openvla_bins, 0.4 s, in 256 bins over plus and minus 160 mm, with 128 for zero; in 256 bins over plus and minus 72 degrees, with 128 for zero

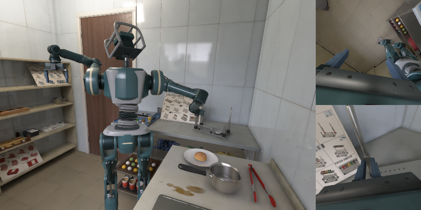R 413 87 1467, 58 29 76, 76 16 -63, 15. L -700 -167 1083, -3 98 22, 98 -1 20, 110. Base. Camera 519, 3 -98 -22

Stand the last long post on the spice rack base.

128 130 128 128 128 128 0 128 128 128 128 128 128 255 128 128 128
